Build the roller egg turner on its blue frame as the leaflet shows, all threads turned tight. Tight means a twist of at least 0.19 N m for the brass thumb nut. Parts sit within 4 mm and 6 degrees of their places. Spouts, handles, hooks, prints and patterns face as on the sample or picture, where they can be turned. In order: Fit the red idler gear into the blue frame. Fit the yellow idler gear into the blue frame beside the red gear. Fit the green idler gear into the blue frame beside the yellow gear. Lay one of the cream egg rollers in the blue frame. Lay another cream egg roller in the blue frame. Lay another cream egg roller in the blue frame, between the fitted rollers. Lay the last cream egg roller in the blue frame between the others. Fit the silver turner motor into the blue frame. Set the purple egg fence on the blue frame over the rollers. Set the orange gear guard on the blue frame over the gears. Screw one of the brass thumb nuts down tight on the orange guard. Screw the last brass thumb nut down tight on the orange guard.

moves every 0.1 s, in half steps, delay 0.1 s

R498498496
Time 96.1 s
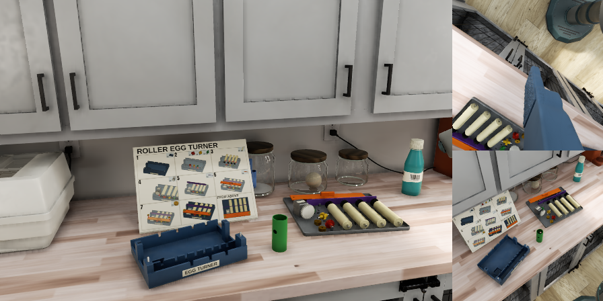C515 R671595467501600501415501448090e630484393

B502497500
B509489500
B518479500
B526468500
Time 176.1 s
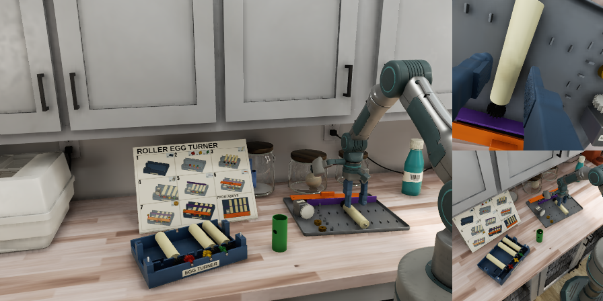C515 R619649572500600500401500489044e626520501

R501512497
hold
hold
hold
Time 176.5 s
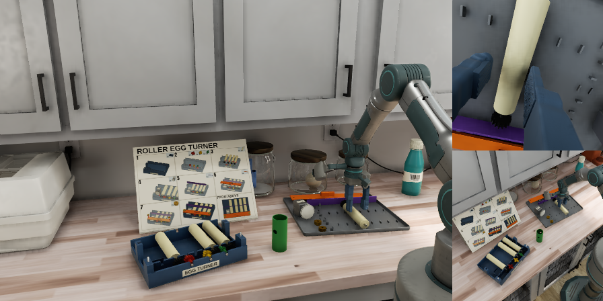C515 R620653573500600501400500492044e627523503

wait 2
R496498495
R495498494
hold
R498496496
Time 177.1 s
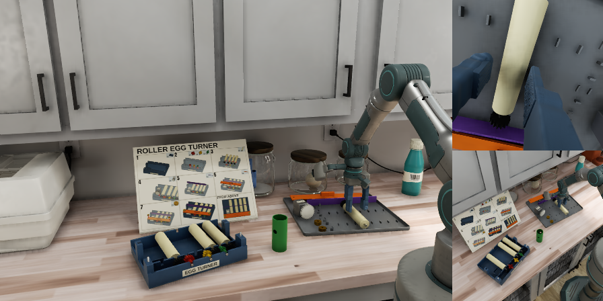C515 R619653572500600501400500491044e626523502

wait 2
R499506498
R499518498
R499530498
R501532497
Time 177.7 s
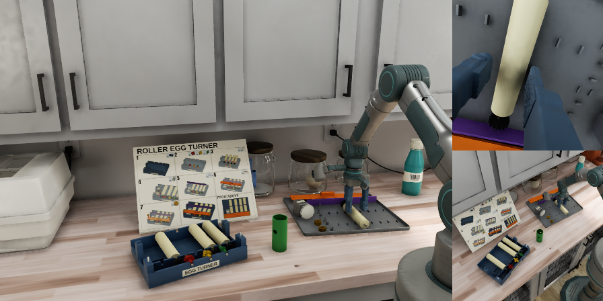C515 R619655572500600501400500491044e626524503

R503524496
R505514496
R503504496
hold
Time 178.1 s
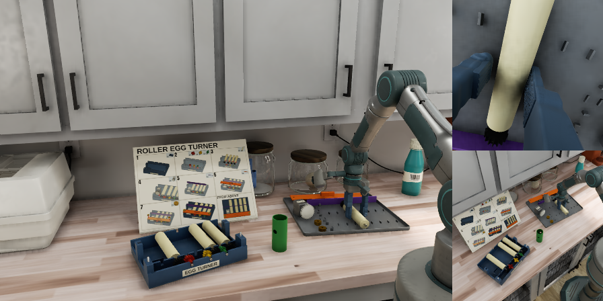C515 R620661572500600501400500491044e626527506

hold
R499496498500500500460
R499496498500500500460
R501498497500500500460
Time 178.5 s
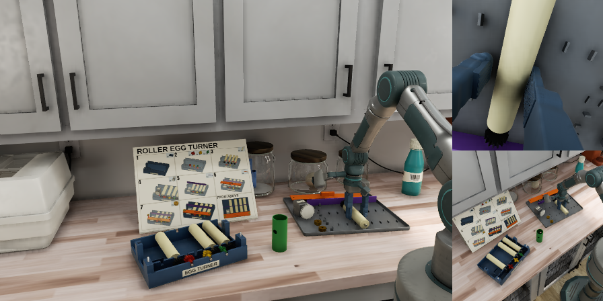C515 R620661573500600501400500491035e626527506

R500498496500500500465
hold
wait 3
R499488498
R498476496
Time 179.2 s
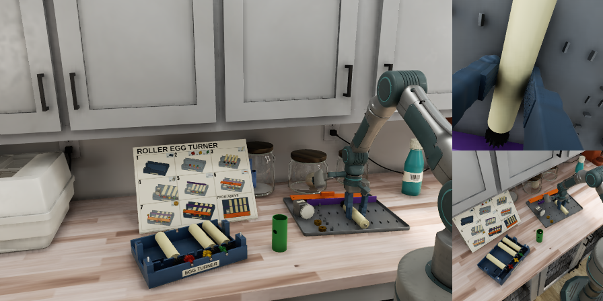C515 R620661572500600501400500491034e626527506

R496452495500498500500
R487438491500492500500
R463438483500474500500
R436448473500458500500
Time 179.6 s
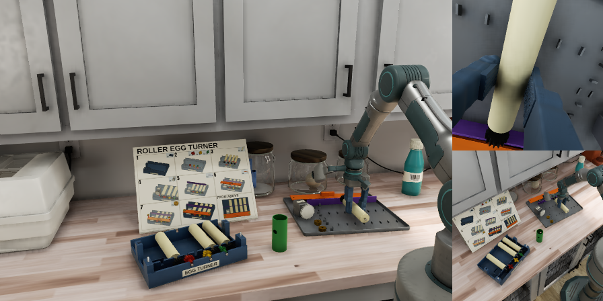C515 R619653572500600501401500489034e626522502

R414456464499444498500
R403462461500436500500
R399466458500432500500
R399466458498432501500
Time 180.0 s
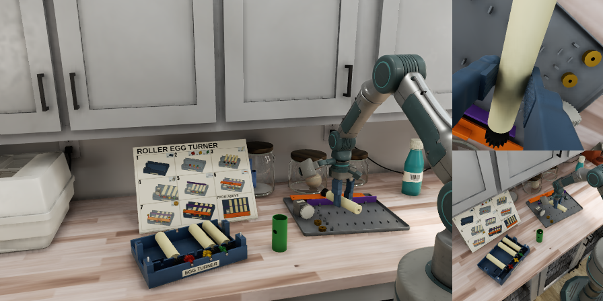C515 R600643565500600501415501448034e615514494

R399468458498434501500
R399470458498434501500
R398472456500432500500
R397474457501430502500
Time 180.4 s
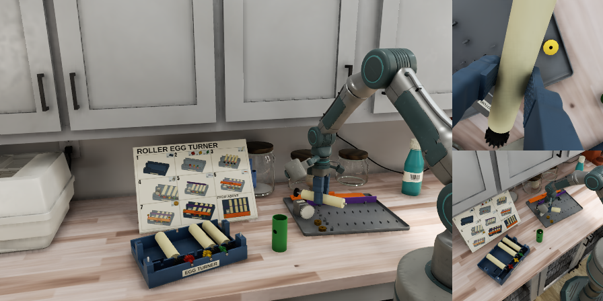C515 R579638557501600501449501414034e605511488

R397478457499430503500
R398482459498432501500
R398484459498432501500
R395488458500430500500
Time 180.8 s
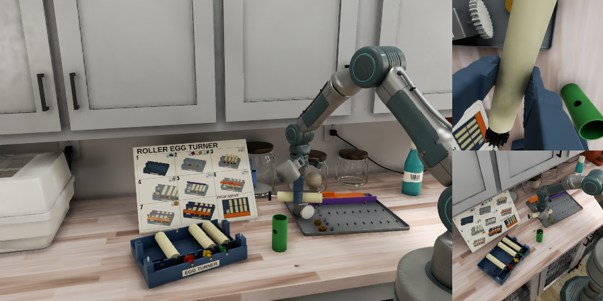C515 R557634549500600501497501400034e595511482

R397492457500430500500
R397494457500430500500
R398498459499430503500
R398502459499430503500
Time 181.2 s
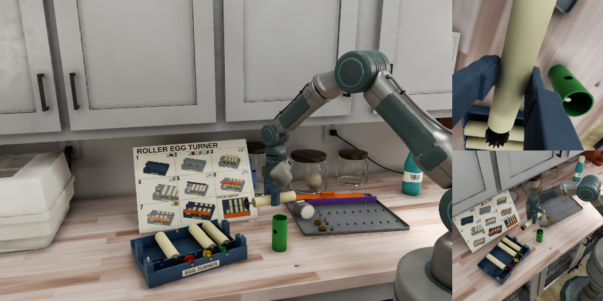C515 R538632542501600501541501409034e587514479

R398506459501430502500
R398510459501430502500
R398512459500432500500
R398514459500432500500
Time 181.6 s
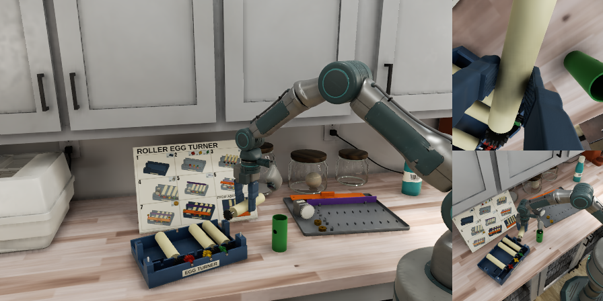C515 R516634534500600501580500440034e575520476

R400516460501432502500
R400518460499430503500
R403520461499432503500
R403524461499434503500
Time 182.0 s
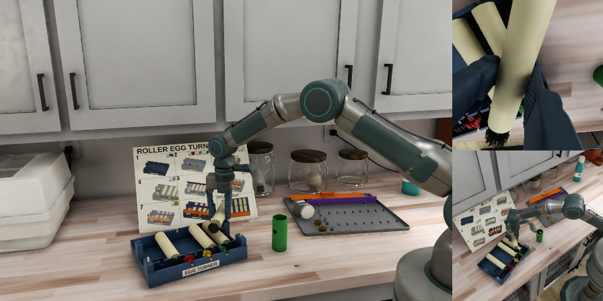C515 R491639525500600500600500492034e560536473

R409522464501438502500
R420520468501444502500
R438520473501454502500
R455522480499466503500
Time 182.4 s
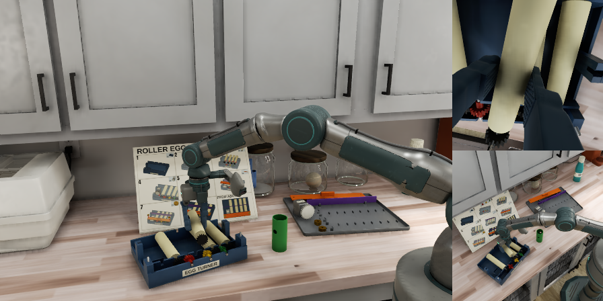C515 R472644518501600500594499535034e550553470

R475522490499482503500
R493520495501492502500
R501510497501498502500
hold
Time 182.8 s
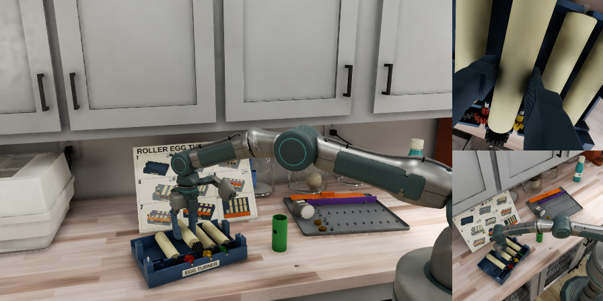C515 R467649516500600501589500546034e548560470

hold
hold
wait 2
R510496497
R513496498
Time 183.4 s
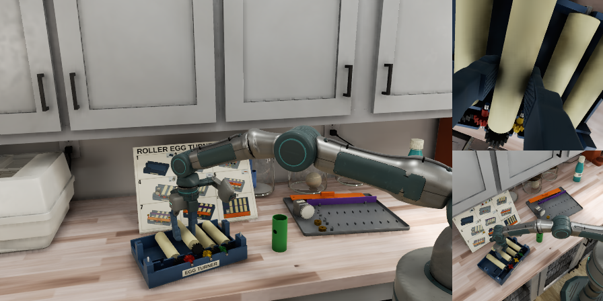C515 R467649516500600500589500546034e548559470

hold
hold
hold
R504502498
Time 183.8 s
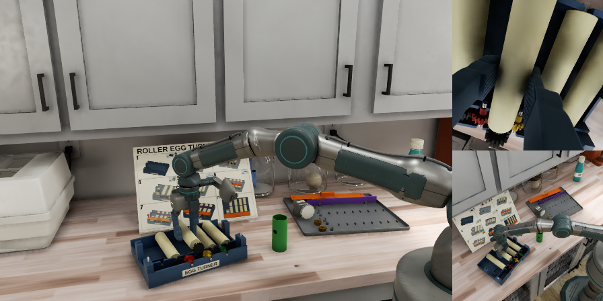C515 R468649516500600500589500546034e548558470

R504508498
R504512498
R504512498501500502500
R504512498
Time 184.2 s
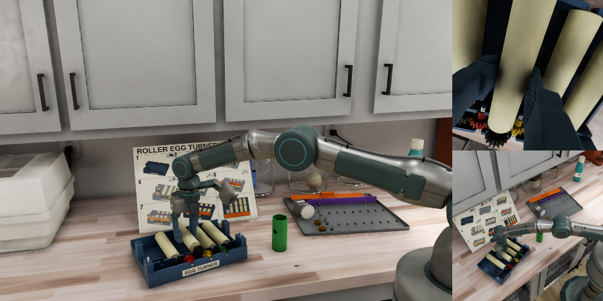C515 R468652516499600501589500546034e548560470

R505512497
R504514498
R504514498
R505512497
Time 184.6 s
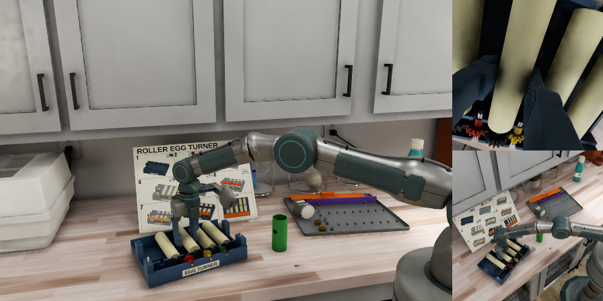C515 R468655516499600501589500546034e548561470

R505508497
hold
hold
R504500500500500500510
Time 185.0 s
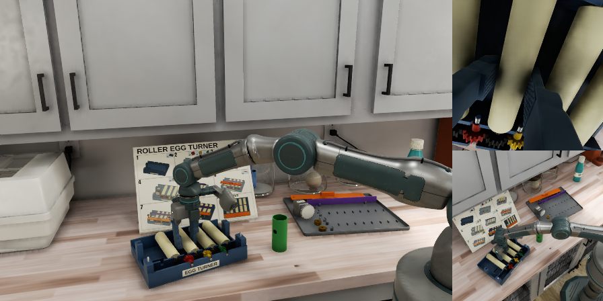C515 R468657516499600501589501546034e547562470

R504498500500500500506
hold
hold
hold
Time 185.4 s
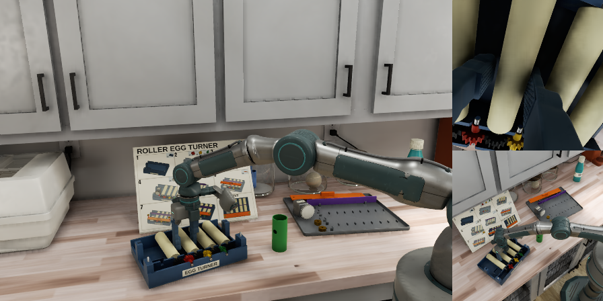C515 R468657516499600501589501546040e547563470

R505486497
R505472497
R506450499
R510438502
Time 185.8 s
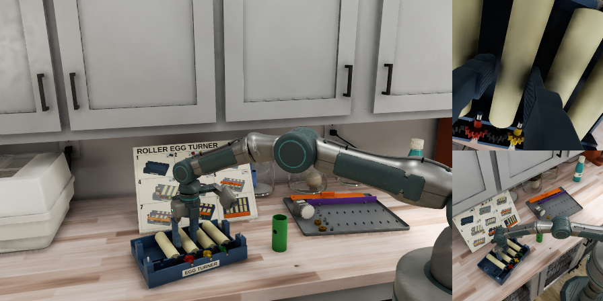C515 R468654516499600501589501546040e548561470

R527434514504500500500
R549444527509502500500
R570460544512502501500
R586476554514502502500
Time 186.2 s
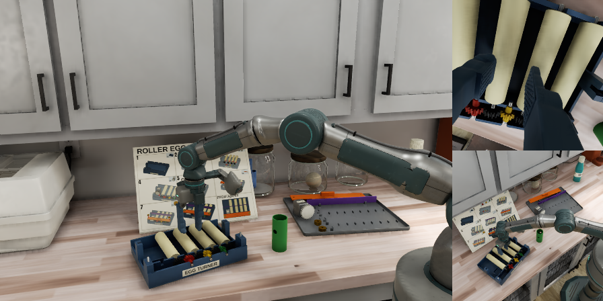C515 R476641522499600506589499545040e554544470

R594484561517500503500
R600484563519502502500
R600486565518502500500
R600486565518502500510
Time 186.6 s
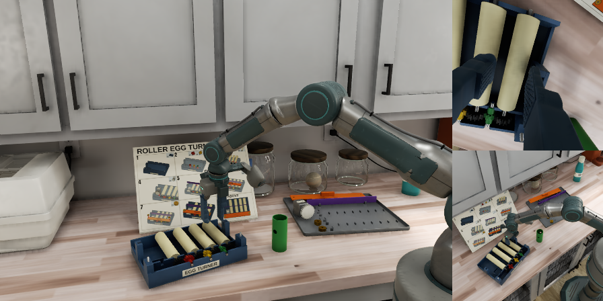C515 R495639534497598518590495544040e565528472

R601488566519502502500
R601488566521502501500
R601490566521502501500
R599490565519502502500
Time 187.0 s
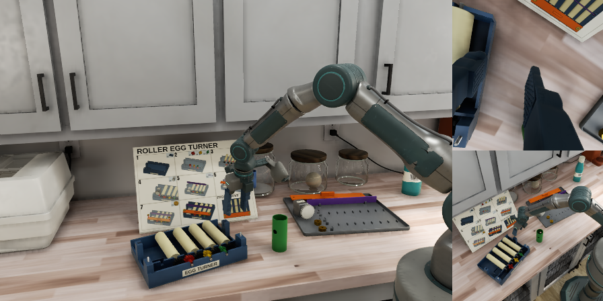C515 R516637548496595531590490542050e575519475

R600492565519502502500
R601494566521502501500
R601496566521502501500
R601498566519502502500
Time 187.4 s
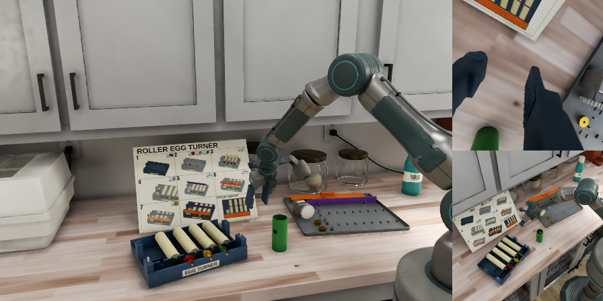C515 R534636560495591542591487540050e583515477

R599496567519502502500
R599498565521502501500
R592500562519502502500
R588500557519502502500
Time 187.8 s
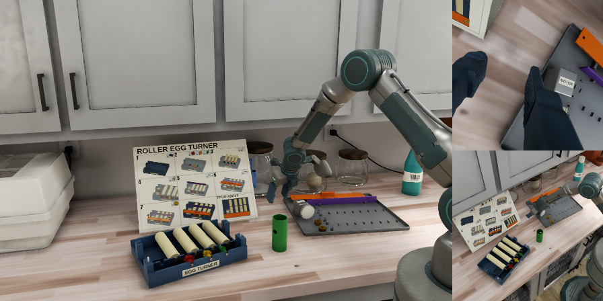C515 R557637575493584555591483537050e595512484

R582500554516502501500
R573500549516502501500
R566504544514500502500
R556510537514500502500
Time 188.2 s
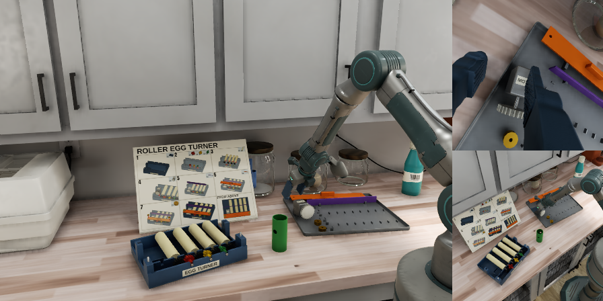C515 R572638585493578562592481534050e603514489

R536514525
R515516508
R504510498
R500504496
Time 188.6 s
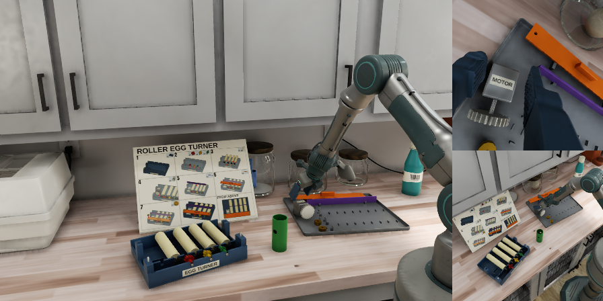C515 R577641589493576565592480533050e604516492

hold
hold
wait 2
R498496496
R498498496
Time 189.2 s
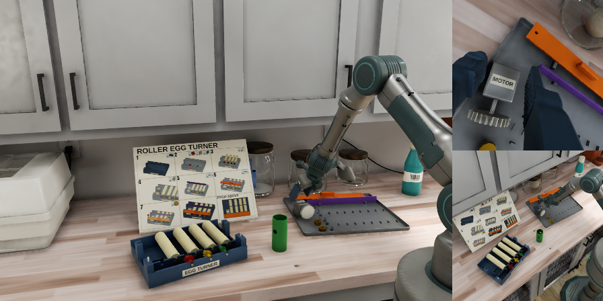C515 R577641589493575565592480533050e604516492

R498498496
hold
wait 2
R501504497502502499500
R501512497
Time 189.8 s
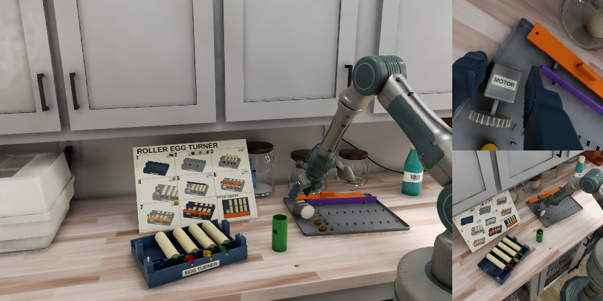C515 R577641589493575565592480533050e604517492

R500522496500502500500
R501526497500502500500
R498520496
R497512495
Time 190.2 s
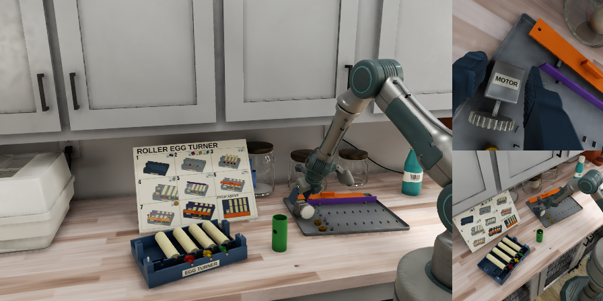C515 R577646589494575566593479532050e602520495

hold
hold
hold
R501498497500500500460
R501498497501500502460
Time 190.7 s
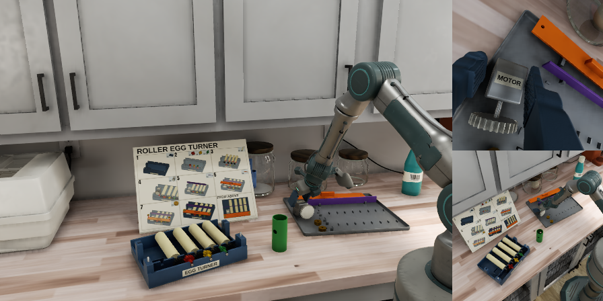C515 R576648588494575566593479532050e602521495

R501498497501500502460
R501498497500500500460
R501498497500500500490
R501498497500500500490
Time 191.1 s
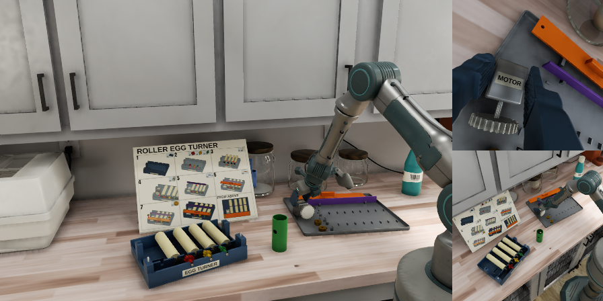C515 R576648588494575566593480531042e602521495

R501498497500500500490
hold
hold
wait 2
R501488497
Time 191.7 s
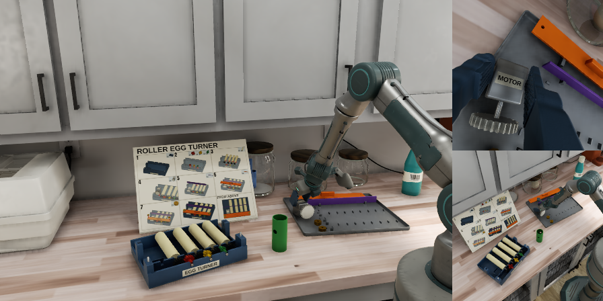C515 R576648588494575566593480531042e602521495

R500474496
R497452495
R491438486
R467438469
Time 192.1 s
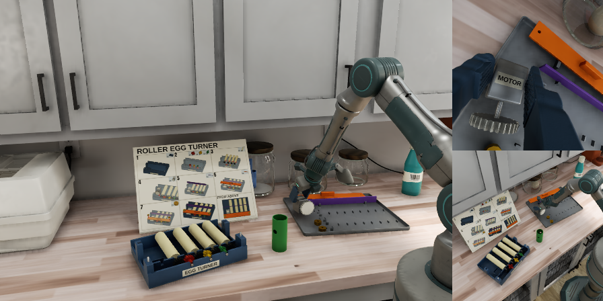C515 R575640588494575566593480532042e603515491

R441450451500498500500
R418464437
R411472432500496500500
R410478430500496500500
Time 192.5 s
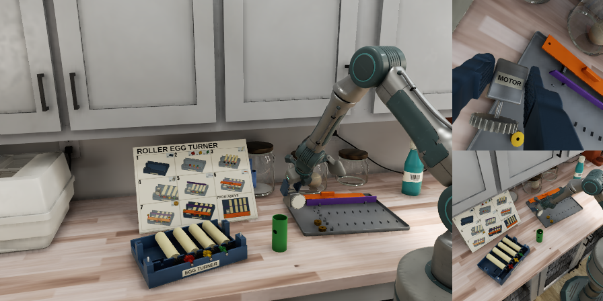C515 R560632577493575566592479533042e597510482

R413478431500496500500
R413478431
R413480431498496501500
R410482430
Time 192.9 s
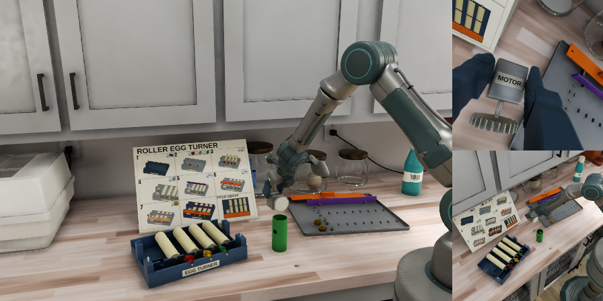C515 R542628563492575566591479535042e588507473

R410484430500496500500
R413486431500496500500
R413488431501496502500
R411490432499496503500
